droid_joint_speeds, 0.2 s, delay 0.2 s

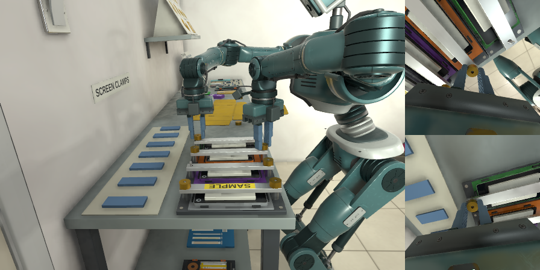R joints 98 -5 -100 62 -78 85 165, 491 85 56, 0 0 -100, -99 15 0, 23. L joints 116 58 -114 137 -81 79 -164, 308 201 56, 0 -1 -100, -86 -52 1, 25. Torso joints 294. Base. Camera 487 897 343, -1 -94 -34, -100 4 -7

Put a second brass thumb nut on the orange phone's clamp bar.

[-0.06, 0.00, 0.10, -0.02, -0.11, 0.07, -2.17, 0.65, 0.05, 0.00, -0.03, 0.02, 0.01, 0.00, 2.15, 0.64, -0.002, 0.000, 0.000, 0.00]
